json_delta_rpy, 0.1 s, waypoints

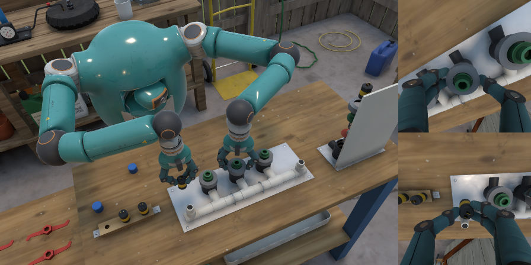R 490 4 967, 0 0 -100, -2 100 0, 16, tips 0 -15 144, 12 17 146, -12 18 146. L 484 195 921, -1 -2 -100, 53 85 -2, 51, tips 0 33 145, 12 -35 146, -12 -37 147. Base. Camera 1011 -71 1725, -65 19 -73, 37 93 -9

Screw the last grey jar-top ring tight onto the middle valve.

{"right": {"position": {"x": -0.1, "y": -0.3, "z": 0.3}, "grip": 0.02, "thumb": {"thumb_x": 0.0, "thumb_y": 29.8, "thumb_z": -17.7}, "index": {"index_x": 0.0, "index_y": -25.9, "index_z": -12.0}, "middle": {"middle_x": 0.0, "middle_y": -24.8, "middle_z": -11.0}}, "left": {"position": {"x": 2.0, "y": -1.0, "z": -0.4}, "rotation": {"roll": 0.2, "pitch": -1.1, "yaw": -54.7}, "grip": 0.28, "thumb": {"thumb_x": 0.0, "thumb_y": -35.3, "thumb_z": -14.1}, "index": {"index_x": 0.0, "index_y": 27.7, "index_z": -8.0}, "middle": {"middle_x": 0.0, "middle_y": 29.6, "middle_z": -8.1}}, "base": {"forward": 0.0, "left": -0.5, "turn_left": 0.0}}
